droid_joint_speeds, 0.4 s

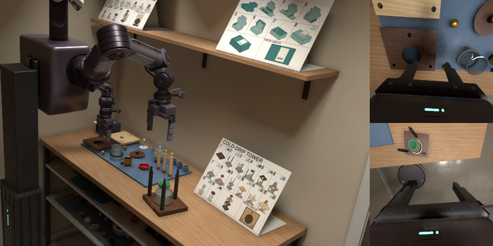R joints 31 129 -30 140 -67 26 124, 269 -395 416, 0 0 -100, 0 -100 0, 110. L joints 73 45 -111 69 -54 0 115, 501 335 91, 0 0 -100, -3 -100 0, 70. Torso joints 917. Base. Camera -726 -1542 997, 66 67 -33, 73 -67 10

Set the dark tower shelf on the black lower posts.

[0.01, 0.00, 0.00, 0.00, 0.00, 0.01, 0.00, 0.00, -0.12, -0.10, -0.03, -0.27, 0.11, 0.11, -0.06, 0.37, -0.001, 0.000, 0.000, 0.000]
